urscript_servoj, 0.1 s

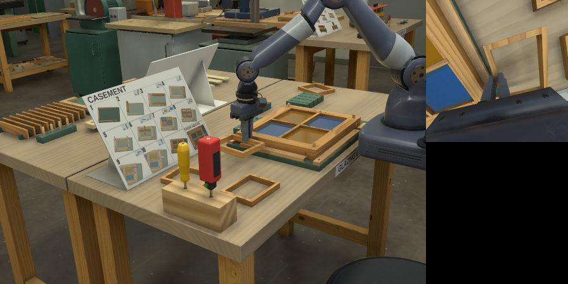R joints -39 51 74 0 54 45, 465 334 73, 0 1 -100, 10 99 1, 9. Torso joints 571. Base. Camera -342 1530 642, 58 -73 -38, -79 -61 -4
servoj([-0.6857, 0.8943, 1.2960, 0.0055, 0.9408, 0.7867])
rq_move(234)
set_torso([0.571])
set_base([0.000, 0.000, 0.0000])

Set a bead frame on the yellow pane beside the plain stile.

servoj([-0.6840, 0.7620, 1.3997, 0.0063, 0.9793, 0.9787])
rq_move(254)
set_base([0.000, 0.000, -0.0001])
